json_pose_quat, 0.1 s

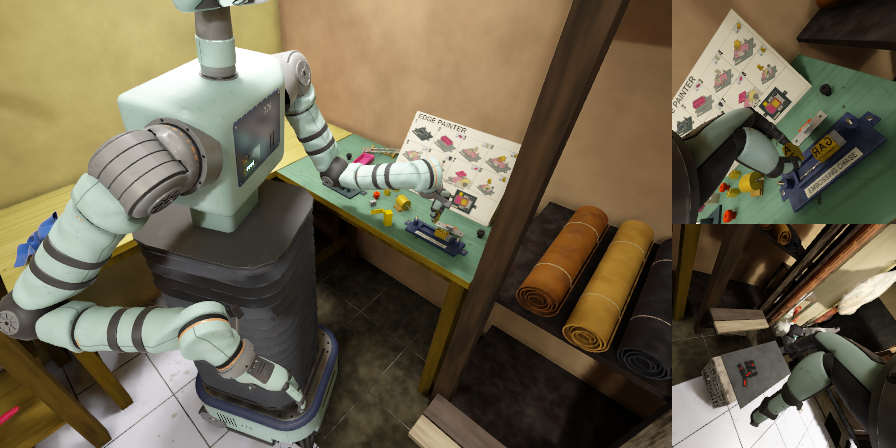R 242 -321 65, 0 0 -100, 100 0 0, 81, tips 13 -10 103, 18 89 104, 3 90 105. L 470 283 80, -1 0 -100, -44 -90 0, 8, tips 13 -24 104, 13 -52 106, 6 -37 53. Base. Camera 439 -581 725, -23 73 -64, 95 30 0
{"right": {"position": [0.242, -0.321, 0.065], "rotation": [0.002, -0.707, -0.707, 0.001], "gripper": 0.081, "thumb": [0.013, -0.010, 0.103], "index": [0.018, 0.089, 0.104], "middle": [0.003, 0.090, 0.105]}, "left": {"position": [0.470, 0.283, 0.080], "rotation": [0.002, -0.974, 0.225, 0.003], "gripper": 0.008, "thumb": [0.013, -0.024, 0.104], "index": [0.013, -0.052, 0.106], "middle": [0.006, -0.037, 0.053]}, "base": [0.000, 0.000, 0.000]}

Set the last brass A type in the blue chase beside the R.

{"right": {"rotation": [0.001, -0.707, -0.707, 0.001]}, "left": {"position": [0.474, 0.278, 0.068], "rotation": [0.000, -0.974, 0.227, -0.002], "gripper": 0.000, "thumb": [0.013, -0.028, 0.103], "index": [0.014, -0.047, 0.104], "middle": [0.005, -0.037, 0.054]}}
